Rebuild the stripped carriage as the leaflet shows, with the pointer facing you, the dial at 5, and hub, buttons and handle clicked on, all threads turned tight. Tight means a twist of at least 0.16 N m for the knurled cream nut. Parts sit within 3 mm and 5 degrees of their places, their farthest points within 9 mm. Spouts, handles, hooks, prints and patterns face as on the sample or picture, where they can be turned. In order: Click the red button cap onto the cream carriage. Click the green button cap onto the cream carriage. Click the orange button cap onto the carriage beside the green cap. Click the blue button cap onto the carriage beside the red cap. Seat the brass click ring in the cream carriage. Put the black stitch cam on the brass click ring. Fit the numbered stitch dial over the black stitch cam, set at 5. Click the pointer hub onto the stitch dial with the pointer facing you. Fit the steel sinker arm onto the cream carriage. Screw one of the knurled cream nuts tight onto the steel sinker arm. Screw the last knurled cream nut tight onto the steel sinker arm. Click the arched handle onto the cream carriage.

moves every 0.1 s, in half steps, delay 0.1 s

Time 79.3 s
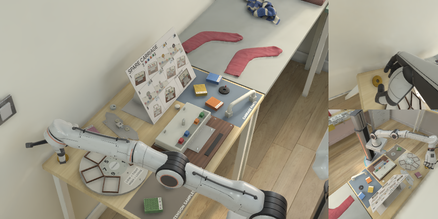C544 R398837534500600501480499598029t523531656i523602657m509562605r486557594l470556584e508786473

R502536500
R502530500
R502518500
hold
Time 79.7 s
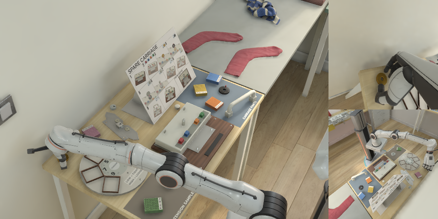C544 R398845534500600501480499598029t523531656i523602657m509562605r486557594l470556584e509784473

Ri500500501
hold
hold
R502496500
R502494500t500503499i500498499
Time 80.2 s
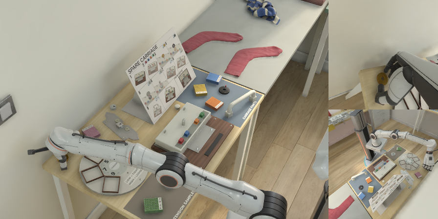C544 R397845534500600501480499598029t523531656i523602657m509562605r486557594l470556584e509783472

R502494500t501508499i501492499
Rt501511499i501489499
Rt501511500i501488500
Rt500503498i500497498m500500499r500500499
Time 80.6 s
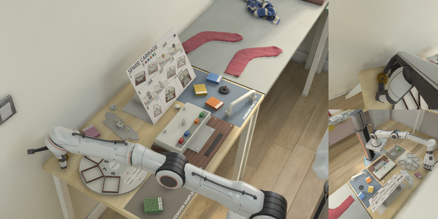C544 R397844534500600501480499598021t524536656i524596657m509562605r486557594l470556584e509784473

Rm500500498r500500498l500500498
Rt501504497m500500497r500501497
Rm500500497r500501497l500500497
Rt501506499i501495499m500500497r500501497
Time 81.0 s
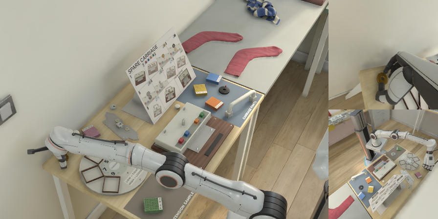C544 R397845534500600501480499598022t524536655i524596656m509562602r486558591l470556582e509784472

hold
Rt500507498i501494498m500500498r499500498l501501498
Rt500508497i501493497m500500498
hold
Rt501509497i501491497m500500498r500501498l500500499
R504496499
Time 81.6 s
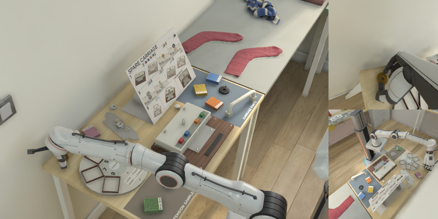C544 R397844534500600501480499598021t523536655i524596656m509562599r486558588l470557580e509784473

Rt501510497i501490497m500500498l500500499
Rt501511496i502490496m500500498r500501498l501501498
R502498500t501512496i502489496m500501497r500501497l501501497
Rm500501497r500501497
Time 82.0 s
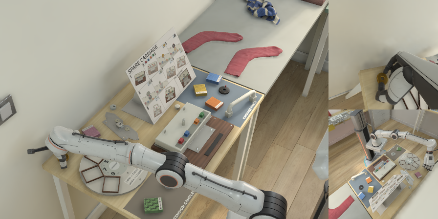C544 R398844534500600501480499598021t524536655i524596657m509562596r486559586l469557578e509783472

Rt501513495i502488495
hold
R502496498t502514495i502487495m500500498r500501498l500501498
R502494498t502512496i502489496m500500497r499501497
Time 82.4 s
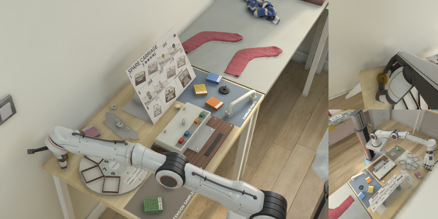C544 R397844534500600501480499598022t523536655i524596657m509563594r486559583l470558576e509784472

R502490500t502511496m500501497l500501498
R504486501t501511496m500501497r500501498l500501498
R507478503r500501498
R511468505500500502500
